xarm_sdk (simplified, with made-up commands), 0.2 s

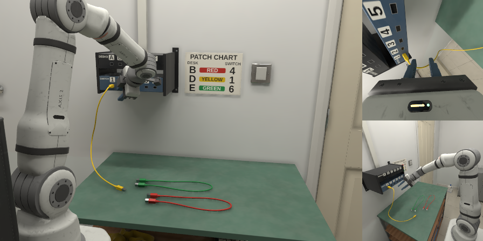R 604 26 1179, 56 63 -53, -50 -26 -83, 33. Base. Camera -507 -427 1380, 95 18 -25, 19 -98 1
arm.set_servo_cartesian([604.0, 26.3, 1179.2, -122.7, 10.0, -47.8])
arm.set_gripper_position(254)
base.move(0.0, 0.0, 0.0)

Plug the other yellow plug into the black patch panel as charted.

arm.set_servo_cartesian([593.6, 24.7, 1167.4, -131.7, 9.7, -53.7])
